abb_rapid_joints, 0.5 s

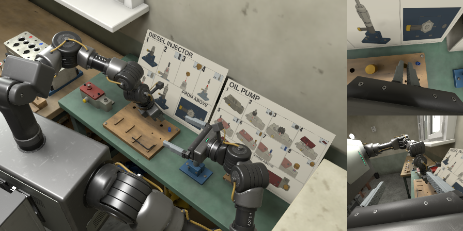R joints 14 48 19 131 -66 38 -108, 382 -235 295, 11 99 -7, 99 -11 3, 110. L joints 93 1 -106 89 -60 -19 -34, 578 -46 73, 38 -22 -90, -50 -87 0, 10. Torso joints 750. Camera -276 -589 1191, 59 33 -74, 48 -88 -1
T_ROB_R: MoveAbsJ [14.4,47.8,19.0,130.7,-66.3,37.5,-108.4], vmax, fine, tool0;
T_ROB_R: g_MoveTo 110.0;
T_ROB_L: MoveAbsJ [93.2,1.3,-106.3,88.9,-59.6,-18.6,-34.0], vmax, fine, tool0;
T_ROB_L: g_MoveTo 10.5;
Set_torso [749.8];

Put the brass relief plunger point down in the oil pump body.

T_ROB_R: MoveAbsJ [14.6,47.8,19.1,130.7,-66.3,37.6,-108.1], vmax, fine, tool0;
T_ROB_L: MoveAbsJ [99.8,14.4,-104.0,105.2,-68.6,-19.1,-17.9], vmax, fine, tool0;
T_ROB_L: g_MoveTo 0.4;
Set_torso [748.0];
